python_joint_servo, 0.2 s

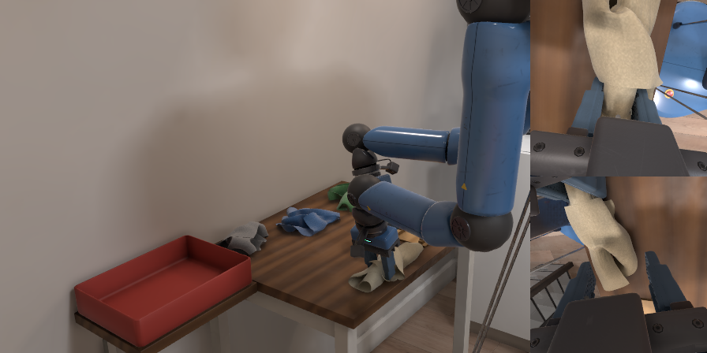R joints -20 20 71 13 -111 -69, 446 -37 79, -38 8 -92, 93 3 -38, 60. L joints -18 -6 95 17 -83 -71, 386 51 21, 2 -30 -95, -100 -4 -1, 34. Torso joints 738. Base. Camera -336 1121 702, 67 -66 -33, -71 -70 -5
right.servo_j([-0.341, 0.350, 1.246, 0.220, -1.929, -1.205])
right.gripper.move(0.060)
left.servo_j([-0.311, -0.101, 1.649, 0.291, -1.441, -1.247])
left.gripper.move(0.034)
torso.move(0.738)
base.move(0.000, 0.000, 0.000)

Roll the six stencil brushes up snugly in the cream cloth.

right.servo_j([-0.331, 0.403, 1.142, 0.236, -1.933, -1.215])
left.servo_j([-0.312, -0.103, 1.653, 0.290, -1.441, -1.246])
